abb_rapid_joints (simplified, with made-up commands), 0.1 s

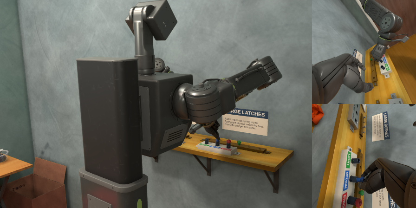R joints 104 12 -123 118 -148 71 -111, 489 10 57, 47 -36 -80, 66 75 5, 3, tips 10 27 104, 13 52 105, 5 34 92, -8 34 51, -17 33 46. L joints 101 67 -92 113 115 -53 -26, 475 180 199, 6 -13 -99, -40 91 -14, 25, tips 13 -13 104, 13 -65 106, 5 -36 63, -8 -33 55, -18 -33 50. Torso joints 628. Camera -734 -759 504, 72 66 -20, 67 -74 -3
T_ROB_R: MoveAbsJ [103.9,12.1,-123.5,117.7,-148.4,70.7,-111.1], v10, fine, tool0;
T_ROB_R: g_MoveTo 3.2;
T_ROB_R: Set_thumb [10.4,27.1,103.6];
T_ROB_R: Set_index [12.8,52.1,105.3];
T_ROB_R: Set_middle [5.0,33.6,91.5];
T_ROB_R: Set_ring [-7.9,33.8,50.9];
T_ROB_R: Set_little [-17.2,33.1,46.1];
T_ROB_L: MoveAbsJ [100.6,67.1,-92.2,112.7,114.7,-53.4,-25.9], v10, fine, tool0;
T_ROB_L: g_MoveTo 25.0;
T_ROB_L: Set_thumb [12.8,-13.1,104.4];
T_ROB_L: Set_index [13.1,-65.2,105.7];
T_ROB_L: Set_middle [5.3,-36.3,62.8];
T_ROB_L: Set_ring [-8.4,-33.4,55.3];
T_ROB_L: Set_little [-18.1,-32.5,49.8];
Set_torso [628.3];

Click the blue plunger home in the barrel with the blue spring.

T_ROB_R: MoveAbsJ [103.7,12.1,-123.6,117.5,-148.4,70.4,-111.2], v20, fine, tool0;
T_ROB_R: g_MoveTo 0.0;
T_ROB_R: Set_thumb [12.4,33.1,101.6];
T_ROB_R: Set_index [13.4,48.2,103.9];
T_ROB_R: Set_middle [4.4,34.7,92.5];
T_ROB_R: Set_ring [-8.0,33.9,51.1];
T_ROB_R: Set_little [-17.7,33.1,46.6];
T_ROB_L: MoveAbsJ [100.6,67.0,-92.1,112.5,114.8,-53.4,-25.9], v10, fine, tool0;
T_ROB_L: Set_thumb [12.9,-13.2,104.4];
T_ROB_L: Set_index [13.4,-65.5,105.6];
T_ROB_L: Set_middle [5.3,-36.3,62.7];
T_ROB_L: Set_ring [-8.4,-33.4,55.0];
T_ROB_L: Set_little [-17.9,-32.6,49.9];
